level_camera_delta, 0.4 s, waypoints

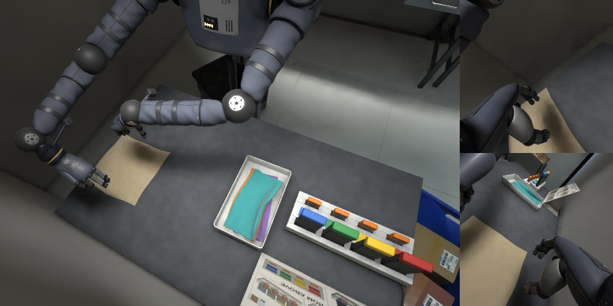R -503 756 327, 1 100 -2, 89 -2 -46, 56, tips 15 11 124, 24 82 125, 6 82 125, -10 40 65, -22 39 60. L -404 755 513, 0 100 1, 88 0 -47, 62, tips 15 -8 124, 24 -85 125, 6 -85 125, -10 -40 66, -21 -39 59. Base. Camera 891, -5 88 48, 100 6 0

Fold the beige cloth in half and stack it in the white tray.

R482503508502497500500t500500500i500500500m500500500r500500500l500500499 L476502512500497501501t500500500i500500500m500501500r500500499l500500500
